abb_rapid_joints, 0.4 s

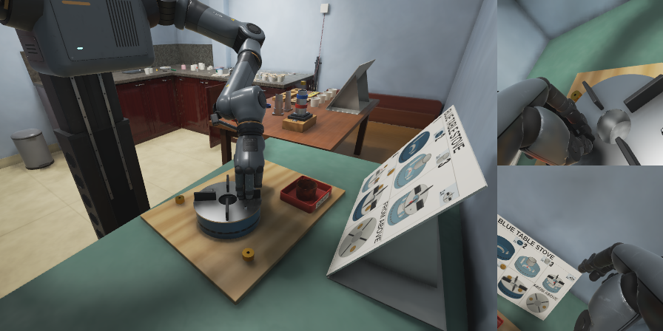R joints 111 35 -66 66 -103 90 -126, 598 69 557, 0 0 -100, 100 0 0, 96, tips 17 -13 122, 29 106 123, 6 107 125, -18 107 121. L joints 53 49 -85 103 43 -31 31, 532 16 83, 0 -4 -100, -60 80 -3, 0, tips 17 -39 123, 24 -56 124, 6 -56 124, -14 -43 56. Torso joints 778. Camera 823 -386 424, -50 73 -47, 83 56 -1
T_ROB_R: MoveAbsJ [110.6,35.2,-65.9,66.1,-103.0,89.9,-126.0], vmax, fine, tool0;
T_ROB_R: g_MoveTo 96.0;
T_ROB_R: Set_thumb [16.8,-12.7,121.9];
T_ROB_R: Set_index [29.1,105.9,123.5];
T_ROB_R: Set_middle [5.6,107.0,124.6];
T_ROB_R: Set_ring [-18.0,106.8,121.1];
T_ROB_L: MoveAbsJ [53.4,49.1,-84.7,103.4,42.7,-30.7,31.1], vmax, fine, tool0;
T_ROB_L: g_MoveTo 0.0;
T_ROB_L: Set_thumb [16.7,-39.5,122.9];
T_ROB_L: Set_index [24.3,-56.0,124.5];
T_ROB_L: Set_middle [5.6,-55.7,124.0];
T_ROB_L: Set_ring [-13.6,-43.2,56.3];
Set_torso [778.1];

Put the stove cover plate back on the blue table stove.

T_ROB_L: MoveAbsJ [53.4,49.1,-84.7,103.4,42.8,-30.7,31.1], vmax, fine, tool0;
T_ROB_L: g_MoveTo 7.4;
T_ROB_L: Set_thumb [16.5,-33.8,123.2];
T_ROB_L: Set_index [25.0,-61.7,124.7];
T_ROB_L: Set_middle [5.6,-61.3,124.3];
T_ROB_L: Set_ring [-13.6,-42.8,57.3];
